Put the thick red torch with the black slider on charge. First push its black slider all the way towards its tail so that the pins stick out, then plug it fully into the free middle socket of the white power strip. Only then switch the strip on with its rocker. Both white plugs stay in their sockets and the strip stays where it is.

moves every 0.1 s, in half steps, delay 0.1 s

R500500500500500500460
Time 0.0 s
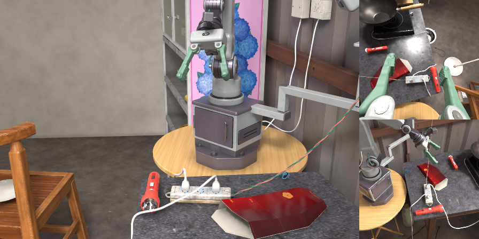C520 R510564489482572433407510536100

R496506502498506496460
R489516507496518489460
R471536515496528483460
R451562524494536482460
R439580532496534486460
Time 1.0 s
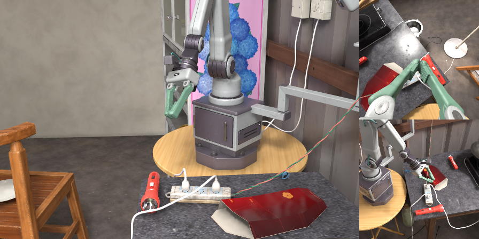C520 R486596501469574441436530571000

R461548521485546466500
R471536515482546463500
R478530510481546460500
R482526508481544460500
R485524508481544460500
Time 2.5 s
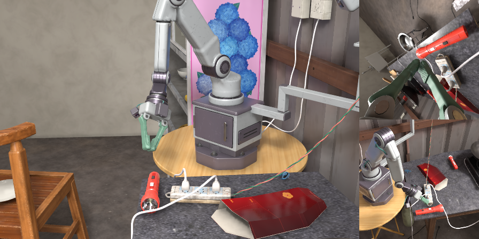C520 R473622510487577437585542533000

R501542511492538451500
R504540511494534455500
R506536508497528461500
R508530507499522470500
R506522505498514480500
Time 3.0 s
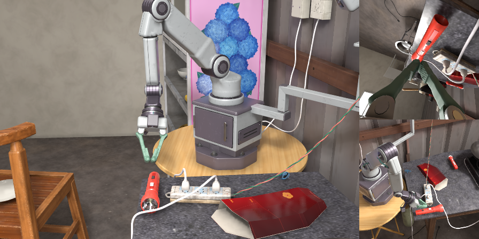C520 R474632512498577436600506504000

R502514504500508487500
R499506502501506493500
R500502500
hold
hold
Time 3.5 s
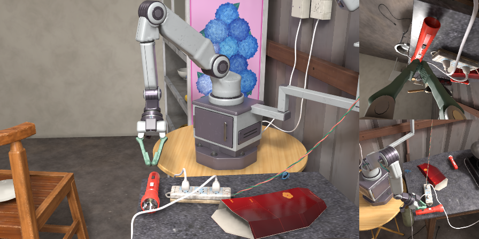C520 R474634513500577436600500499000

R502504501
R502520501
R502534501500502500500
R502536501
R500530500
R500524500
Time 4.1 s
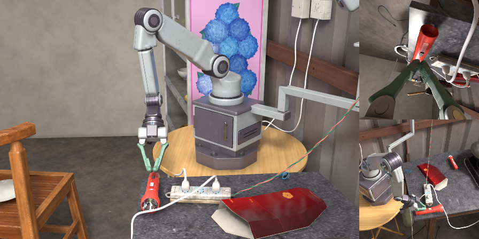C520 R475641513499577436600500499000

R500520500
R500512500
hold
hold
hold
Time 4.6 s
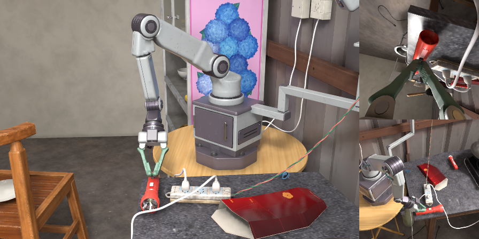C520 R474642513499576435600501499000

R500514500
hold
R500516503
R501516508
R503518518
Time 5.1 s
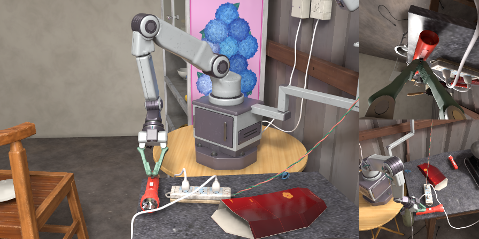C520 R474642513499576435600501499000

R503518527
R503516527
R502516525
R502516520
R501514514
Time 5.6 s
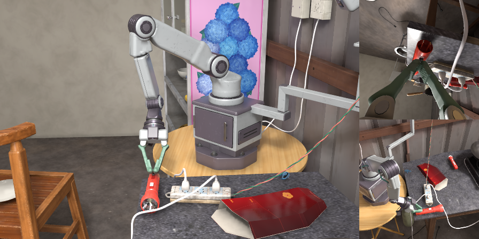C520 R475643520499576435600501499000

R502510504
R502504501
R501492498
R501484496
R501486496
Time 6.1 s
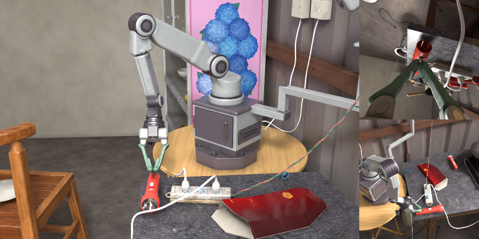C520 R475641520499577436600500499000

hold
hold
hold
R500492497510494506500
R498486493524488515500
R498480490536482523500
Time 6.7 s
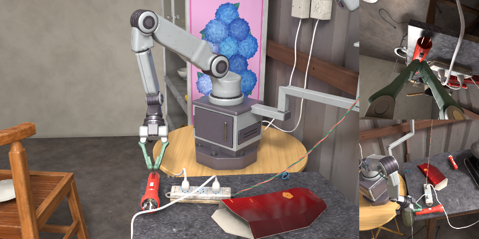C520 R475639519498580440600504502000

R496476489546478526540
R498478487550478525540
R498484487550480522540
R495492490551482520526
R494494492554484517500
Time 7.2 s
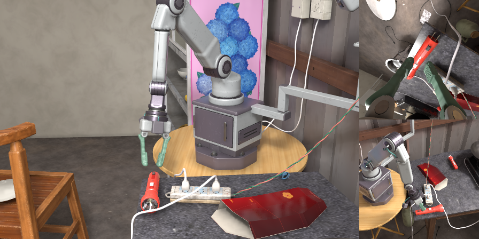C520 R474634516487597478594519527042

R492496491554492514500
R493500489552500513500
R495502490550508509500
R497502492550516503500
R497502492545522497500
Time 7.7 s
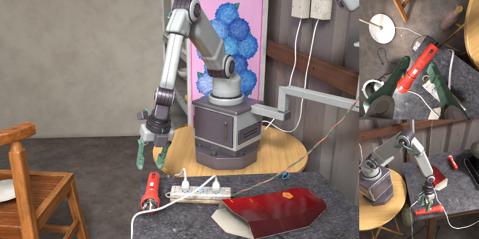C520 R472634513477594525592513537043

R497504492541528493500
R499506492537530487500
R501506493533530483500
R501508496526528482500
R501510496519524484500
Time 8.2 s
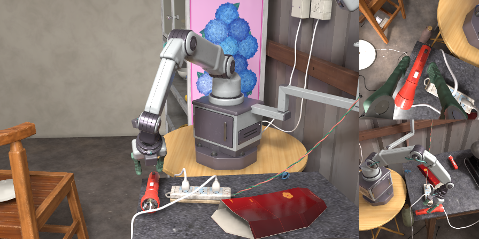C520 R472636510498580560599493513043

R503510497513516488500
R503508500509510489500
R500504500505506494500
R500502500501504498500
R500502500
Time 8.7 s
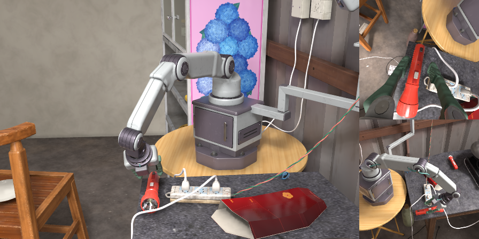C520 R473638510513573567599483500043

R498502499500500500500
hold
hold
R503518500
R506538500500498500500
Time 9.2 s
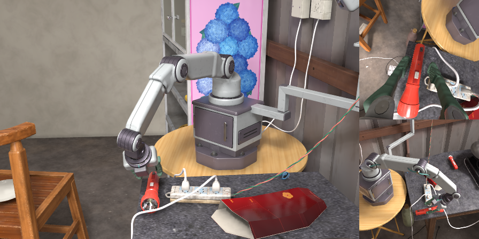C520 R473638510513573567599483499043

R507544498
R505540497
R504532498
R504524498
R504516498
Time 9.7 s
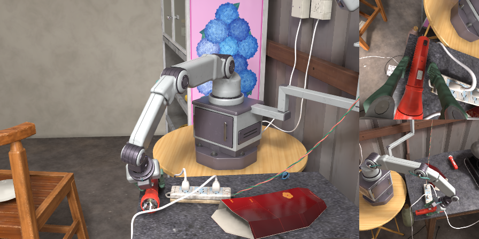C520 R474648510513573567598483500043

R501508498
hold
R500500500
R500500500500500500460
R500500500500500500460
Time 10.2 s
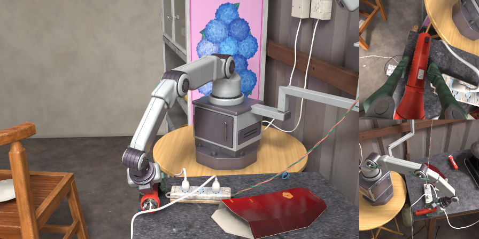C520 R475650509513573567598483500043

R500500500500500500460
hold
hold
hold
R500480500499504504500
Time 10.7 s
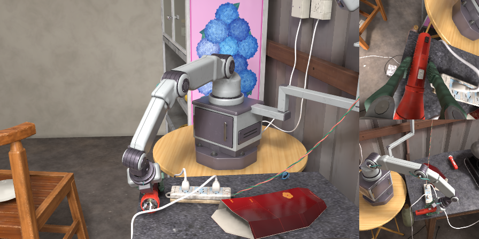C520 R475650509513573567599483500033

R500458500499512510500
R501438498500522521500
R503428497502534531500
R505432494502540538500
R507444495500544540500
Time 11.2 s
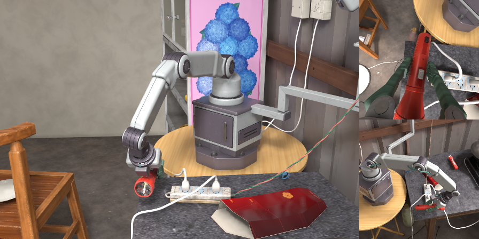C520 R475635509511576564597506477033

R505454494499546541500
R507458492499546541500
R507458492499548541500
R507458492497548540500
R507460492496548539500
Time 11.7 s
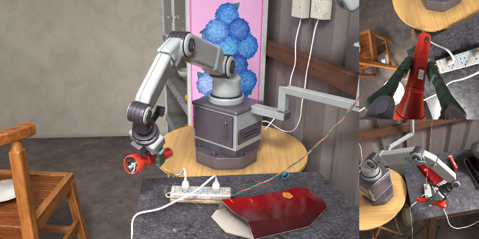C520 R477623507508581559569538439033

R508462491496548539500
R509464489497548537500
R509468489496550536500
R509472489496550536500
R510476488496550536500
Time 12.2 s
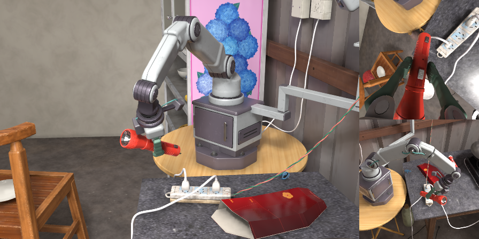C520 R479614504504585552519551416033

R513480485494550534500
R514482483493552536500
R514486483494552534500
R516488482494552532500
R517492480492552530500
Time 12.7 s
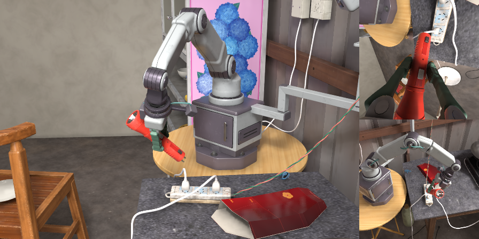C520 R483609499500588547462543418033

R520496480494552532500
R521500479494554532500
R521502476492554530500
R521504476491554529500
R524506475491554529500
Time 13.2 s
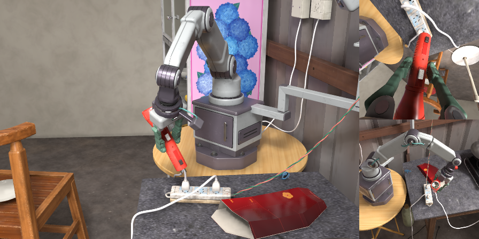C520 R489609493495591542418520447033

R524508475492556528500
R524510475493554526500
R521510479493546523500
R517508483493536518500
R509504489495524512500
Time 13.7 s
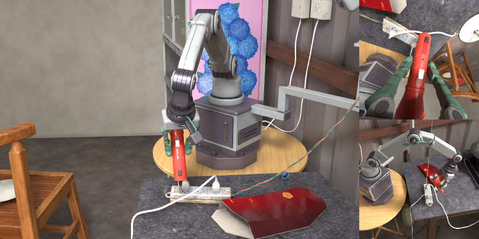C520 R494612488492592538401497488033

R505502494498516506500
hold
R501500498
hold
hold
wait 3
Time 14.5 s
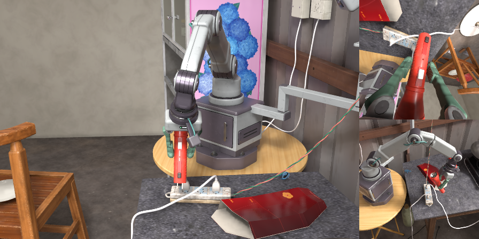C520 R495612487493592538400494495033

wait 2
R514500515511502499500
R528500532521502497500
R540500545532500496500
R549502553539500494500
R548510552541500495500
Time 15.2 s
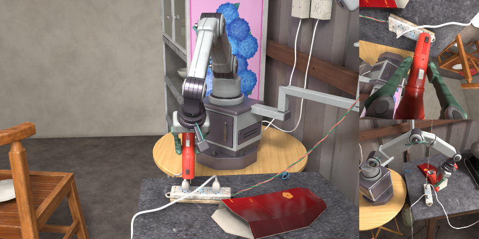C520 R503613496495582557400498495033

R539518544535500496500
R523530525521500497500
R509536508
R502534501503500500500
R500526500500500500500
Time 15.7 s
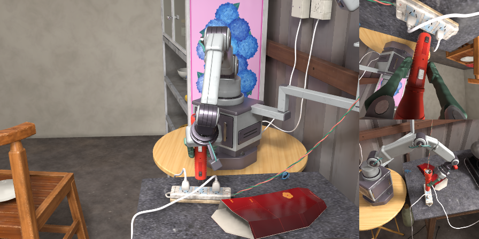C520 R509620502496571571400500494033

R498518499
R498510499
R500504500
hold
hold
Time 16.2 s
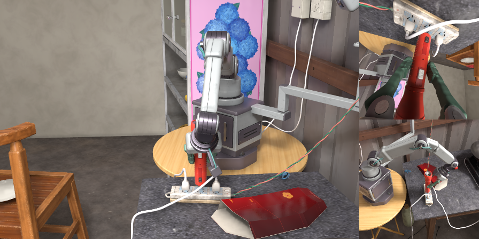C520 R509623502496571570400500495033

R500500500
R500502500
R500504500
R498504499
R498504499
R500504500
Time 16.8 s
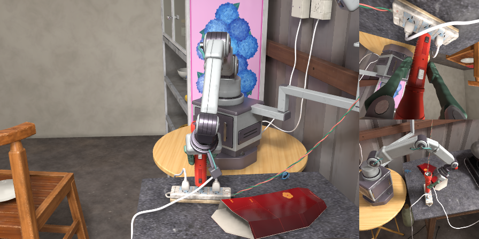C520 R509624502496571570400500494033

R500504500
R500500500
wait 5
R503500500
R504500501
R502500501
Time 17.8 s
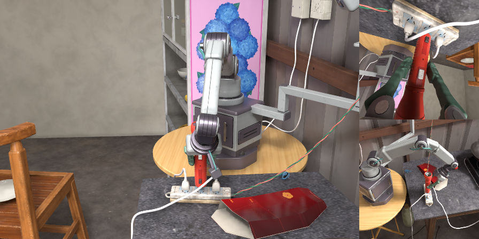C520 R509625502496571570400500494033

R496500502
R499500502
R504500501
R501500498
R497498497
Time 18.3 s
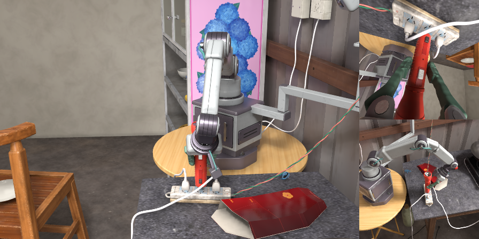C520 R509625502496571570400500494033

R498498499
R501500498
hold
R497500497
R500498497
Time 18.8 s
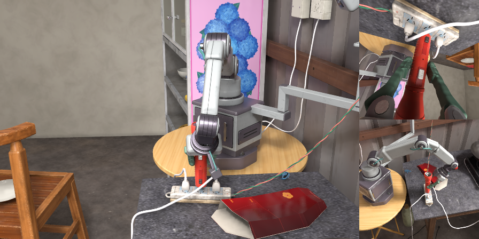C520 R509625502496571570400500494033

R504498498
R503500500
R499502502
hold
hold
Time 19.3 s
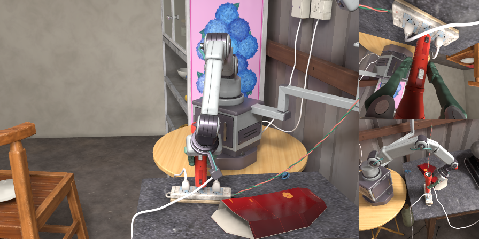C520 R509625502496571570400500494033

hold
R500504500
R500510500
R500512500
R500512500
R500512500
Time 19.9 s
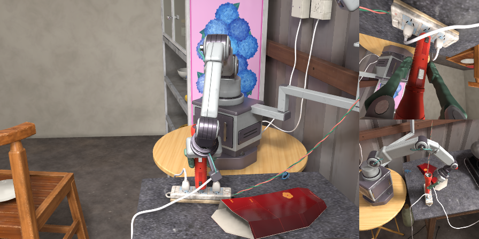C520 R509627502496571570400500494033

R500512500
R500510500
R500514500
R500516500
R500516500
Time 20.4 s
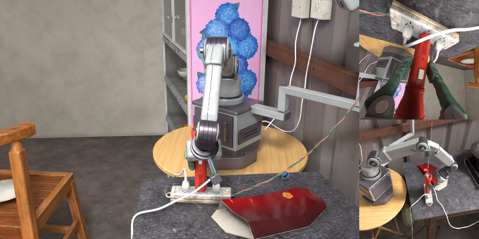C520 R509628502496571571400500495033

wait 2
R499512502
R499506502
R499502502
R499500502
hold
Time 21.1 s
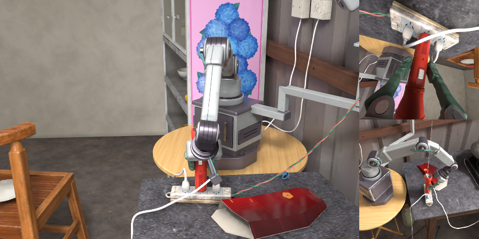C520 R509628502496571570400500494033

hold
R500500500500500500513
hold
hold
hold
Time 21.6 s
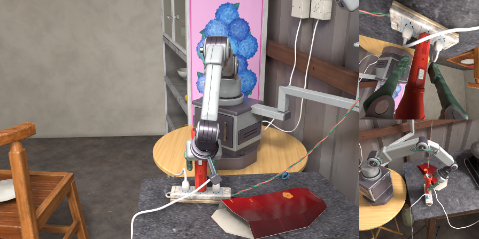C520 R509628502496571570400500494046

R500500500
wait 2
R500492482492500501500
R504484459480500502500
R517488441466500497500
R533498434452500491500
R548518444448504487500
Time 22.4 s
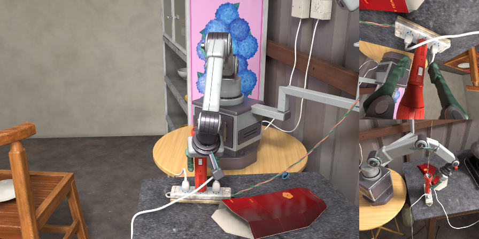C520 R511626492498583555400501494046

R559534456448508484500
R562542464449512485500
R561540466451514490460
R556536474456516493460
R550526488459516499460
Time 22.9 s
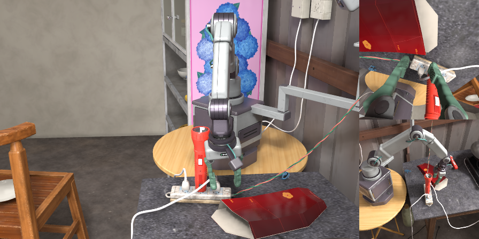C520 R527636481511599512401511501036

R537510516464516506473
R519496540467514511500
R502494547469506518500
R489500541469500524500
R484506531471498525500
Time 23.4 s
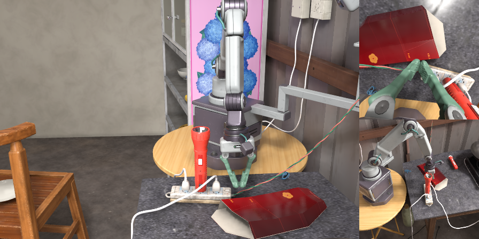C520 R533637488501598478400503508000

R483510523471500525500
R480514517474504525500
R480516514478506526500
R484522510486506517500
R489528504492506503500
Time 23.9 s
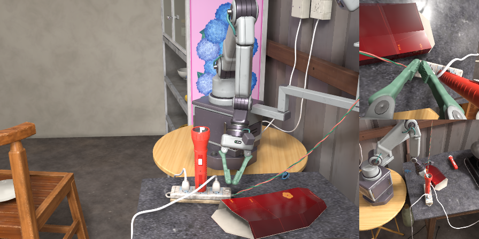C520 R528640494479588457402482512000

R496524499
R498518499
R500512500
R500508500
hold
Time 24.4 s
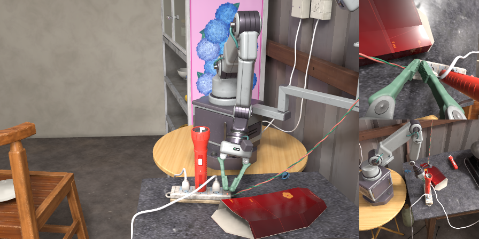C520 R528645494478586454403483515000

hold
R502490501
R504470498
R515446479495498503500
R525430458485496508540
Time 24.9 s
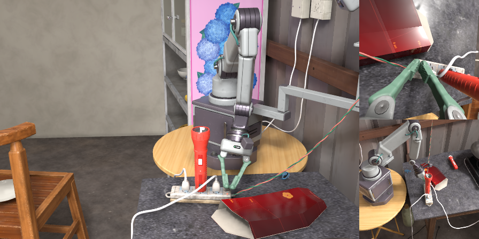C520 R528641494478586454403483515000

R534420442478498510540
R539416433475500513540
R533426444478502510540
R523442461484502507530
R511468481489502504500
